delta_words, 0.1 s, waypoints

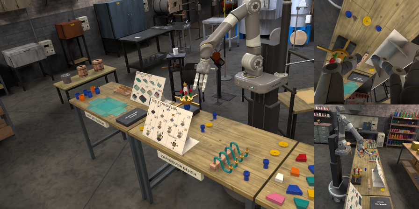R 218 760 1702, -20 98 -3, -28 -9 -96, 25, tips 0 -25 176, 30 123 159, 0 23 178, -30 124 157. Base. Camera 1958, -6 46 89, 99 14 0

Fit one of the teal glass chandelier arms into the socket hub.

R right 23 down 5 near 71 tipnear 1 cw 2 tipright 1 open 2t500499500i500502498m500502500r500502498 B500500500
